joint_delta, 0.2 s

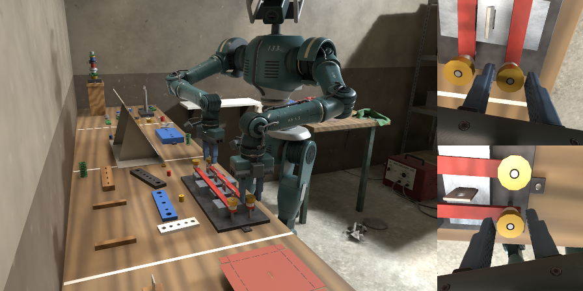R joints 71 10 -91 87 -109 84 85, 423 22 929, 0 0 -100, -12 -99 0, 37. L joints 65 42 -71 65 73 -84 -96, 558 330 928, -1 -1 -100, -89 46 0, 37. Torso joints 497. Base. Camera 1218 864 1344, -67 -68 -30, -71 70 1

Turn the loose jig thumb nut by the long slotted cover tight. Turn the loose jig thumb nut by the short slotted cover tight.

R521496474497520484222500 L491499517502490495738500 B500500500
